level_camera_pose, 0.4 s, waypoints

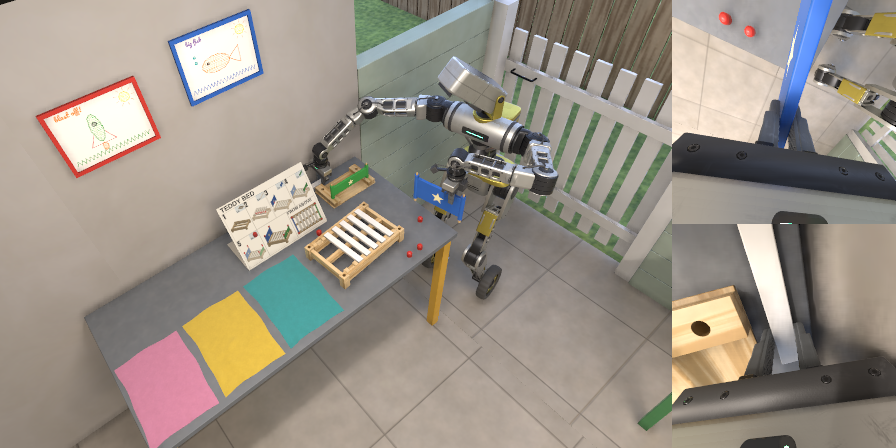R -193 1590 1699, -9 99 12, -62 -15 77, 26. L 355 1353 1295, 0 100 0, 64 0 77, 12. Base. Camera 1606, -6 75 66, 100 7 0
R452898675491599512438485577026 L589838574500600500564500577012 B500500500

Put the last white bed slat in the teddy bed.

R452896674491599512438485577020 L589838574500600500564500577000
